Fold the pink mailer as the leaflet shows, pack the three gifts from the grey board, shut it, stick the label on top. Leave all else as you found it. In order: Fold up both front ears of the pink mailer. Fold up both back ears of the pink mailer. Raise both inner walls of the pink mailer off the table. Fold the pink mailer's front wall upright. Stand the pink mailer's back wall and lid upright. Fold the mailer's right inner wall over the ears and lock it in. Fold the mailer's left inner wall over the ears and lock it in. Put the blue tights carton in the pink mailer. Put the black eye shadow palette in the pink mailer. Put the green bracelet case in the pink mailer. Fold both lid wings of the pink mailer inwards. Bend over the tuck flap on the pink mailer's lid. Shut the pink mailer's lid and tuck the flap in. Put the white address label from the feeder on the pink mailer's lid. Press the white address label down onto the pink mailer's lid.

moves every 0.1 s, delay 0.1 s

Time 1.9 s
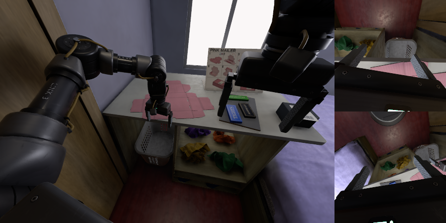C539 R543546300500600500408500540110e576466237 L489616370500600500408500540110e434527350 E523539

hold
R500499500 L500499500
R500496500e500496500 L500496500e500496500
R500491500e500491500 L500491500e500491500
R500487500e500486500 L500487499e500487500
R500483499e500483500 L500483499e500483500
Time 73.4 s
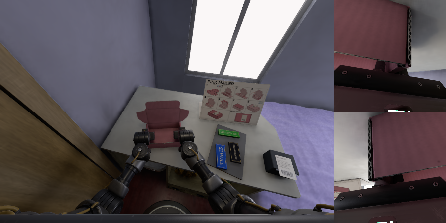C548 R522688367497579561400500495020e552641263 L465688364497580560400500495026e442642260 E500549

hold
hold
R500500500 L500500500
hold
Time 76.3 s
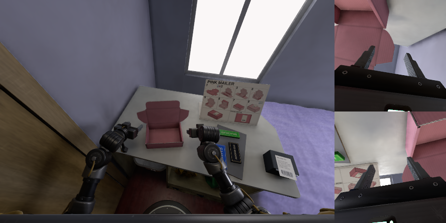C548 R541664354494581559400498494079e566644253 L452653360523556579404500528072e419644245 E500549

hold
hold
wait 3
R499499500
hold
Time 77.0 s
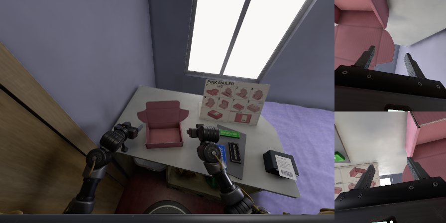C548 R541664354494581559400498494079e566644254 L453653360523556580404500528072e420644246 E500549

hold
hold
R506502497499501500500
R529505485496506500500
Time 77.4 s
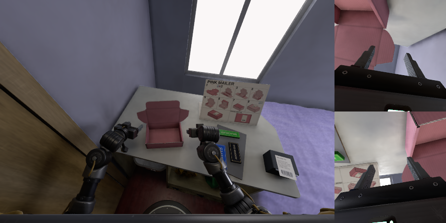C548 R541664354494581559400498494079e566644254 L453653360523556580404500528072e420644245 E500549

R559508469493511499500
R574506460491514498500e540501469
R560503467493512499500e532499474
R531500483e517499488
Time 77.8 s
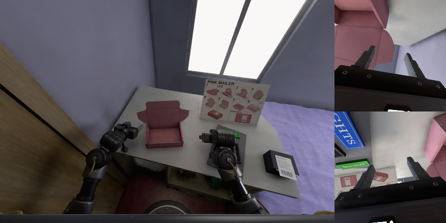C548 R562666343503586551400499508079e575644246 L453653360523556579404500528072e420644245 E500549

Re506499497
hold
R499500501
hold
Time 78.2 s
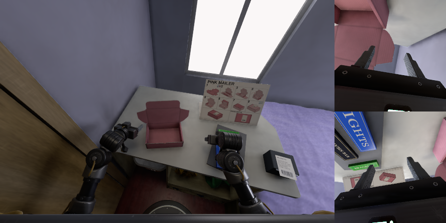C548 R567666340505587550401499512079e579644243 L453653360523556579404500528072e420644245 E500549

R510495490498502500500e511498496
R522487476495505500500e523496491
R532481466493507500500
R535479463493508501500
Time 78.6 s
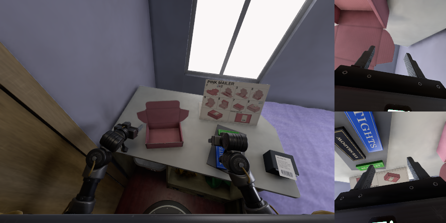C548 R572663334507589546401500516079e583643241 L453653360523556579404500528072e420644245 E500549

R528484471494506501500
R514492485
R503498496
hold
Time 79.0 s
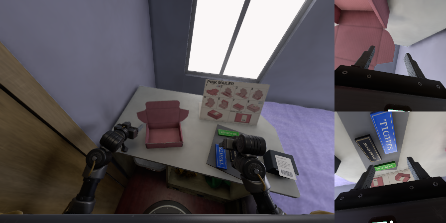C548 R581657325509591540402500522079e589642237 L453653360523556580404500528072e419644246 E500549

hold
L500500500
R501506499e502505500 L500505499e496505501
R500514500e502513500 L500514500e496513500
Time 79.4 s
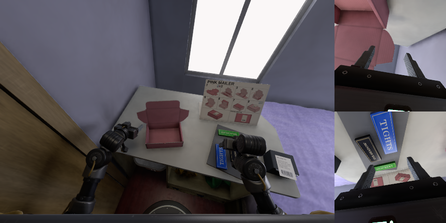C548 R581657325509591539402500522079e590642237 L453653360523556580404500528072e420644246 E500549

R500523500e500520499 L500523500e498520499
R499527501e498523497 L500527501e501523498
R500526500e498523497 L500526500e501523498
R500523500e500523499 L500523499e500523499
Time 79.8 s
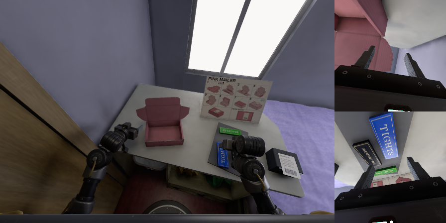C548 R581659325509592539403500522079e590641236 L453654360523556579404500528072e419643245 E500549

R500517500e503522502 L500517499e499523502
R500508500e504515503 L500509500e499515503
Re502506502
hold
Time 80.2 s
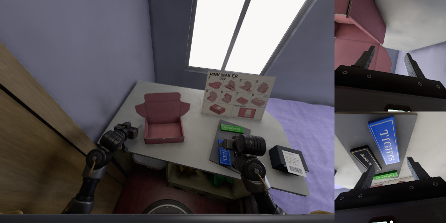C548 R581657325509591540402500522079e590642237 L453652360523556580404500528072e419644245 E500549

hold
hold
hold
R500522501500500500497
